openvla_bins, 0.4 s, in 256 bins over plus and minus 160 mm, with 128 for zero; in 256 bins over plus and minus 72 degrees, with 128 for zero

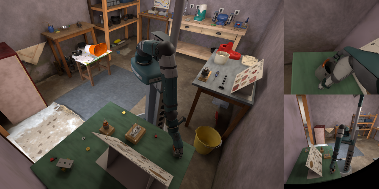R 220 337 895, 11 73 67, 14 66 -74, 62, tips 15 -5 125, 15 99 125, 7 44 74. Base. Camera 883, 2 -75 -67

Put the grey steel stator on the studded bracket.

127 127 128 129 146 129 164 128 128 128 128 128 128 128 128 129 128 128 128
